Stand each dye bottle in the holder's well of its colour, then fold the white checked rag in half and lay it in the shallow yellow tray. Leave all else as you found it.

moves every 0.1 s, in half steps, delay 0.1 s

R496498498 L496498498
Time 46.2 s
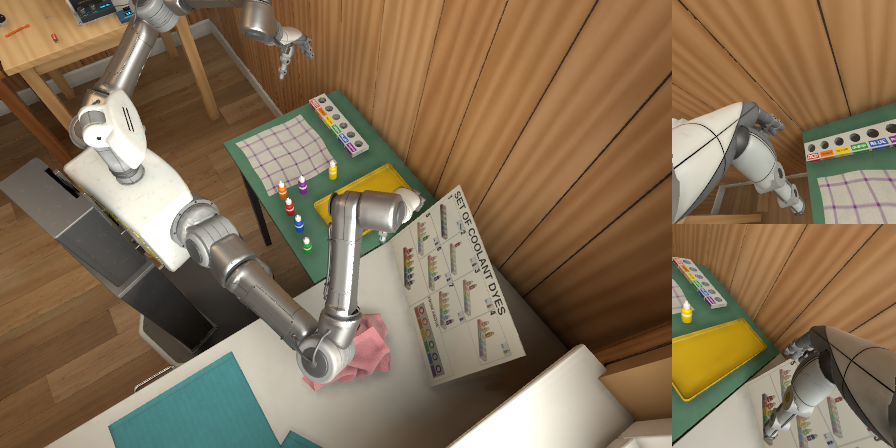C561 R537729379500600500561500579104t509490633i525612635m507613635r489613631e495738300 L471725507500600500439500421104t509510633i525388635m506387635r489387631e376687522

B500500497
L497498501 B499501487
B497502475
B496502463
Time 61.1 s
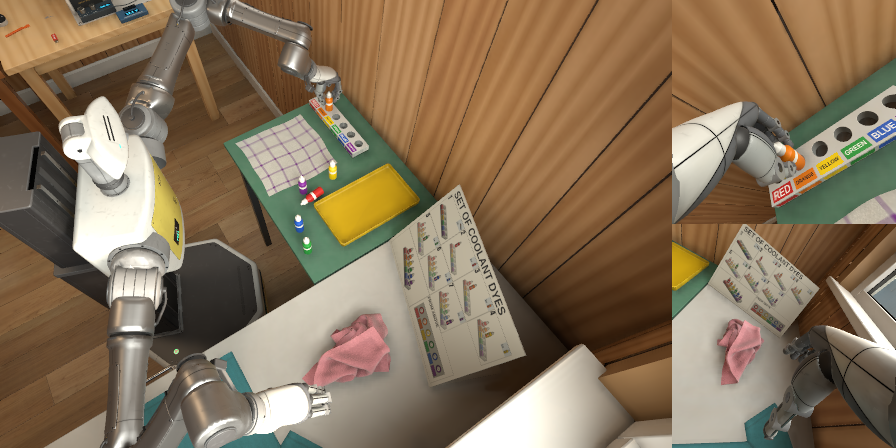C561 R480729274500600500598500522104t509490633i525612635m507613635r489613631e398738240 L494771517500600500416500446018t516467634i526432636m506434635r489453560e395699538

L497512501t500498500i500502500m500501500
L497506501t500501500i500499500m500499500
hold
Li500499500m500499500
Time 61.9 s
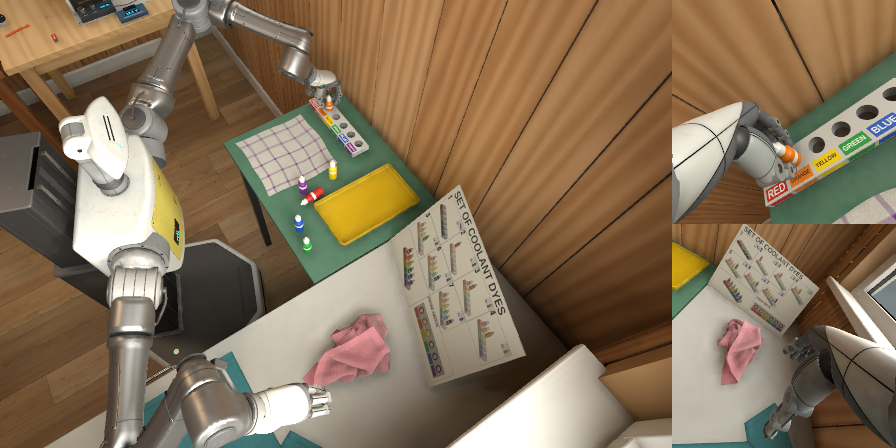C561 R480729274500600500598500522104t509490633i525612635m507613635r489613631e398738240 L494773517500600500416500446026t515471634i526428636m506430635r489453560e395700539

Lt499504500r500501506
L499496502r500501506
hold
Lm501500500r500502504
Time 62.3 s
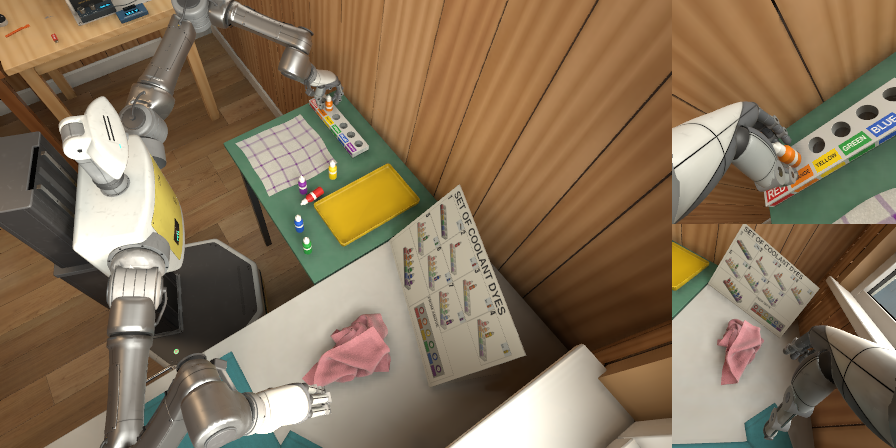C561 R480729274500600500598500522104t509490633i525612635m507613635r489613631e398738240 L494773517500600500416500446038t514476634i525422636m506422635r489455568e395700539

hold
hold
L497488501
L498472499500504500500
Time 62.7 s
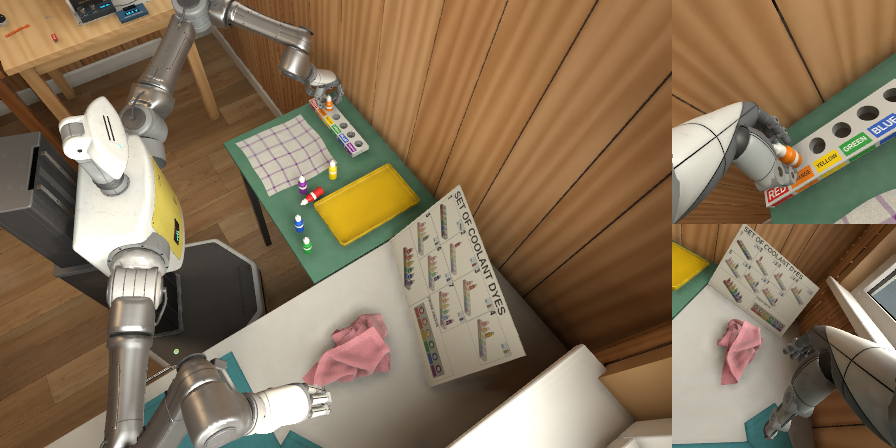C561 R480729274500600500598500522104t509490633i525612635m507613635r489613631e398738240 L494772517500600500416500446038t514476634i525422636m507422635r489457571e395700539

L499446488500508500500
L499420473500512500500
L502424444500518500500e506470487
L502454415500520500500
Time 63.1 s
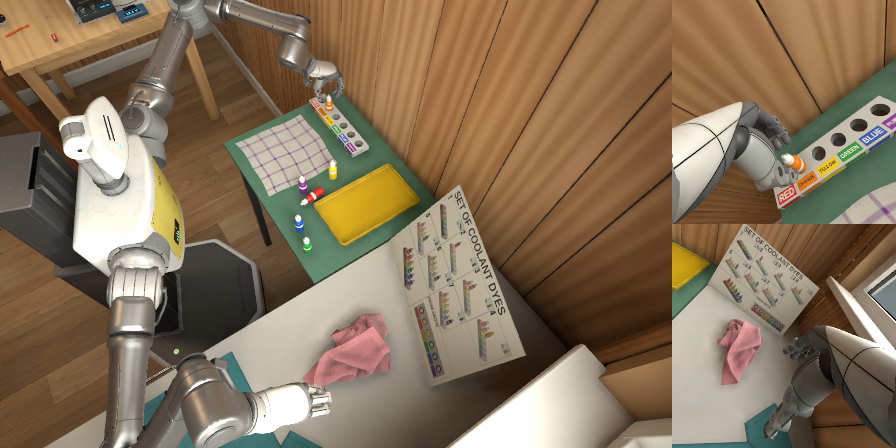C561 R480729274500600500598500522104t509490633i525612635m507613635r489613631e398738240 L495759511500600500411500454038t514476634i525422636m507422635r489457571e394695537

L505478394500522500500
L505492390500522500500
L505498390500522500500
L505500390499522502500e556490469
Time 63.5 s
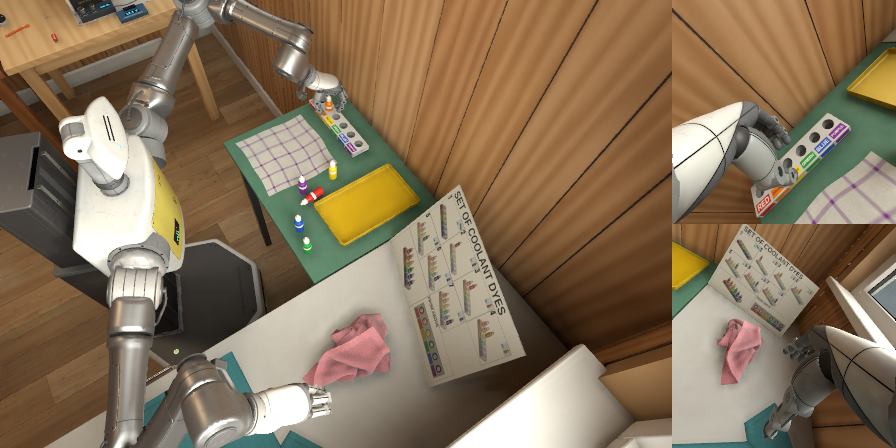C561 R480729274500600500598500522104t509490633i525612635m507613635r489613631e398738240 L496756488500600501405501469038t514476634i525422636m507422635r489457571e403693533

L506498388499522502500e559486463
L504498387498520499500e561488460
L504502392498516499500e561490458
L504508396498514499500e565494451
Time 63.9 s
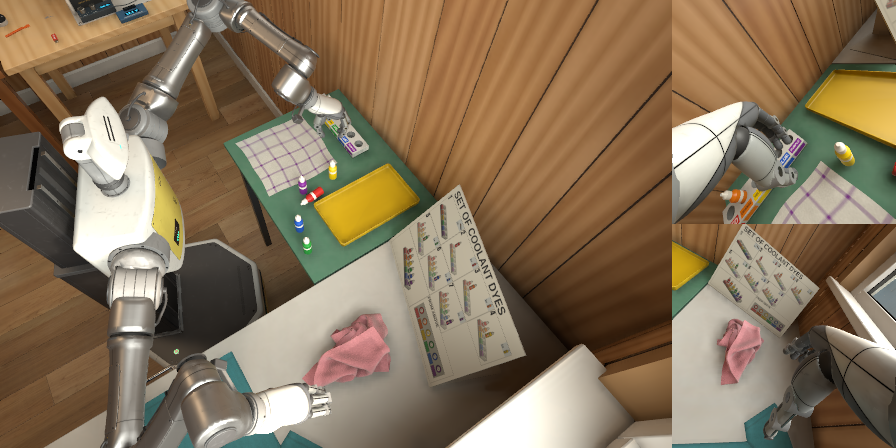C561 R480729274500600500598500522104t509490633i525612635m507613635r489613631e398738240 L498756463500600501401500483038t514476634i525422636m507422635r489457571e416690524

L503514418
L500522452
L499520479
hold
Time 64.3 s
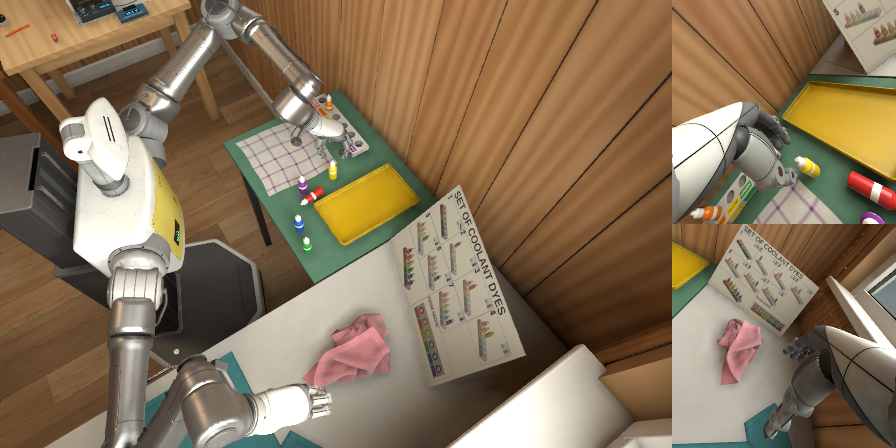C561 R480729274500600500598500522104t509490633i525612635m507613635r489613631e398738240 L498760451500600500401500486038t514476634i525422636m507422635r489457571e424690518

L497500501
hold
hold
L499506502
L500520500
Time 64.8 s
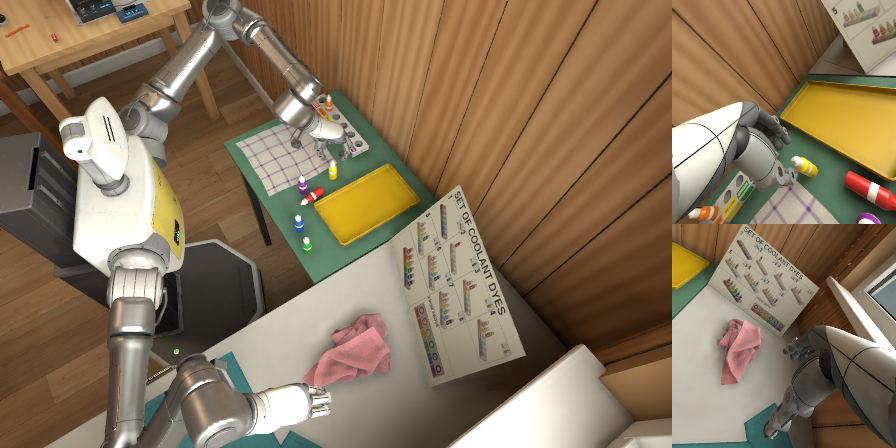C561 R480729274500600500598500522104t509490633i525612635m507613635r489613631e398738240 L498761451500600500401500486038t514476634i525422636m507422635r489457571e425690518

L498538499
L498554499500502500500t500499500i500502500m500501500
L497554501t501495500i500505500m500504500
L497540501500500500500t501494500i500506500m500505500
